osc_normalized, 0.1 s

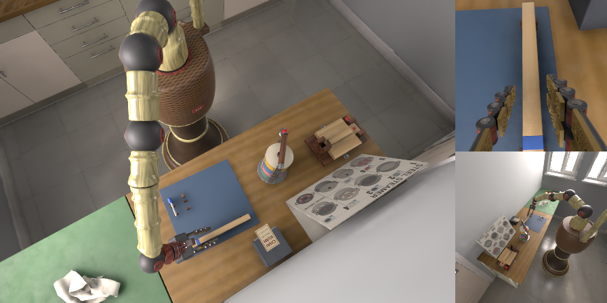R 674 -288 49, 13 67 -73, 98 -20 0, 42. Base. Camera 762 -248 1164, -29 21 -94, 60 80 -1

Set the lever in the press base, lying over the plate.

[0.000, 0.000, 0.000, 0.003, 0.002, 0.000, 0.97, 0.000, 0.000, 0.000]
